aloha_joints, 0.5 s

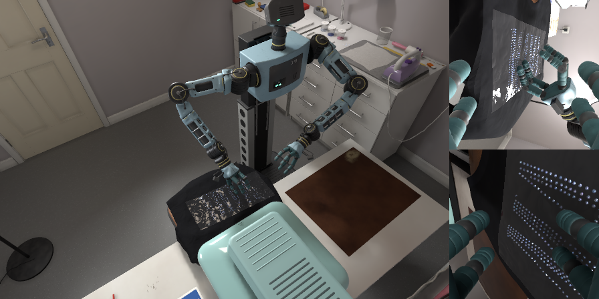R joints 77 113 -130 122 -58 -9 -54, 350 -424 858, 75 13 -65, -64 -12 -76, 55, tips 19 -36 131, 19 35 131, -19 34 131, -19 -36 131. L joints 67 13 -110 93 -39 -8 -74, 374 -213 907, 14 -93 -34, 5 -34 94, 89, tips 19 53 131, 19 -53 131, -19 -53 131, -19 53 131. Torso joints 736. Camera 995 -824 1991, -59 31 -74, 53 85 -7
[1.173, 0.219, -1.926, 1.631, -0.673, -0.143, -1.293, 0.80, 0.019, 0.053, 0.131, 0.019, -0.053, 0.131, -0.019, -0.053, 0.131, -0.019, 0.053, 0.131, 1.347, 1.970, -2.263, 2.132, -1.017, -0.150, -0.950, 0.49, 0.019, -0.036, 0.131, 0.019, 0.035, 0.131, -0.019, 0.034, 0.131, -0.019, -0.036, 0.131, 0.736]

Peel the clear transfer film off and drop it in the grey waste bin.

[1.175, 0.217, -1.927, 1.629, -0.671, -0.141, -1.292, 0.80, 0.019, 0.053, 0.131, 0.019, -0.053, 0.131, -0.019, -0.053, 0.131, -0.019, 0.053, 0.131, 1.286, 1.914, -2.239, 2.155, -0.957, -0.225, -0.981, 0.58, 0.019, -0.036, 0.131, 0.019, 0.043, 0.131, -0.019, 0.044, 0.131, -0.019, -0.036, 0.131, 0.736]
